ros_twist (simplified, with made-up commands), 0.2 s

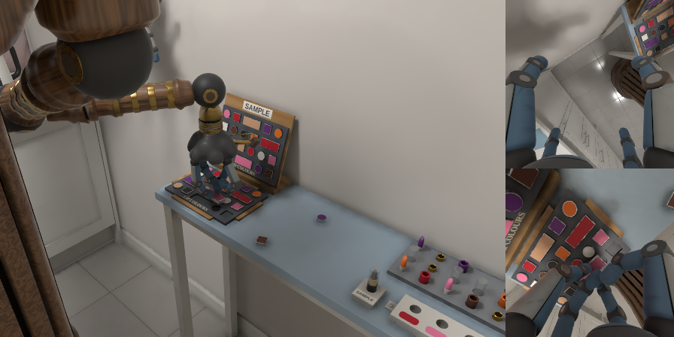R 471 -150 53, 0 -1 -100, -95 32 -1, 7, tips 0 -9 178, 34 0 132, 0 18 178, 17 0 149. L 642 258 329, 0 0 -100, 0 -100 0, 195, tips 0 110 179, 110 0 179, 0 -110 179, -110 0 179. Base. Camera -353 -693 709, 76 39 -52, 46 -89 0

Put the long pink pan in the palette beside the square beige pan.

right_twist: {linear: {x: -0.013, y: 0.123, z: -0.017}, angular: {x: 0.01, y: -0.03, z: 0.21}}
right_gripper: {position: 0.000}
right_thumb: {thumb_x: 0.000, thumb_y: 0.000, thumb_z: 0.000}
right_index: {index_x: 0.000, index_y: 0.000, index_z: 0.000}
right_middle: {middle_x: 0.000, middle_y: 0.000, middle_z: 0.000}
right_ring: {ring_x: 0.000, ring_y: 0.000, ring_z: 0.000}
left_twist: {linear: {x: 0.000, y: 0.000, z: 0.000}, angular: {x: 0.00, y: 0.00, z: 0.00}}
left_gripper: {position: 0.195}
left_thumb: {thumb_x: 0.000, thumb_y: 0.000, thumb_z: 0.000}
left_index: {index_x: 0.000, index_y: 0.000, index_z: 0.000}
left_middle: {middle_x: 0.000, middle_y: 0.000, middle_z: 0.000}
left_ring: {ring_x: 0.000, ring_y: 0.000, ring_z: 0.000}
cmd_vel: {linear: {x: 0.000, y: 0.000}, angular: {z: 0.00}}
